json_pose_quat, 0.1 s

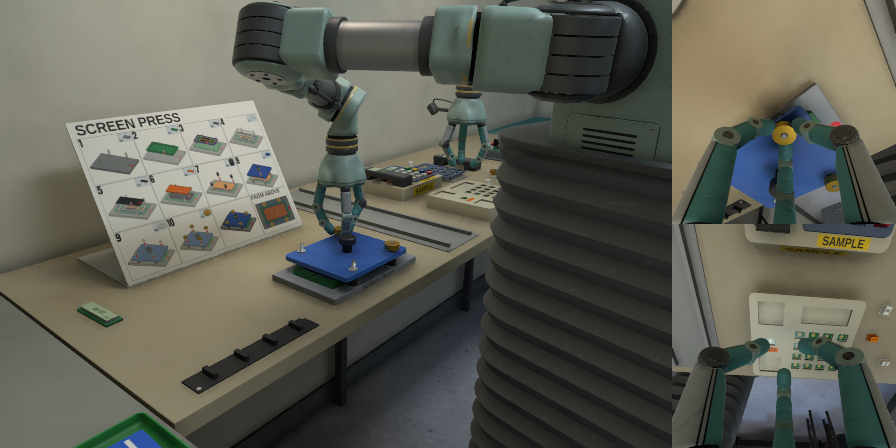R 542 -213 919, 0 1 -100, -24 -97 0, 38, tips 0 -27 147, 23 13 147, -24 14 147. L 477 206 856, -1 1 -100, 6 -100 -1, 21, tips 0 18 146, 15 -11 146, -17 -8 147. Base. Camera -328 826 1229, 75 -57 -34, -60 -80 0
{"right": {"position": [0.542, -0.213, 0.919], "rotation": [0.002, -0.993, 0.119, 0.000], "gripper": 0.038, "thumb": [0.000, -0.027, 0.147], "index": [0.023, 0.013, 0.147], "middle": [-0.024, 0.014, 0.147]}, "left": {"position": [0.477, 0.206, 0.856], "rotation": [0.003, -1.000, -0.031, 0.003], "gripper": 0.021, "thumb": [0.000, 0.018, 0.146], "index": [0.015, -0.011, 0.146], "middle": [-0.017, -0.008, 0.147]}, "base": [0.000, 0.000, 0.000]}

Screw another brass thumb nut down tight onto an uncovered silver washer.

{"right": {"position": [0.542, -0.212, 0.920], "index": [0.024, 0.013, 0.146], "middle": [-0.024, 0.014, 0.146]}, "left": {"position": [0.476, 0.206, 0.856], "rotation": [0.003, -1.000, 0.009, 0.004], "gripper": 0.006, "thumb": [0.000, 0.004, 0.139], "index": [0.001, 0.002, 0.137], "middle": [0.004, -0.002, 0.137]}}
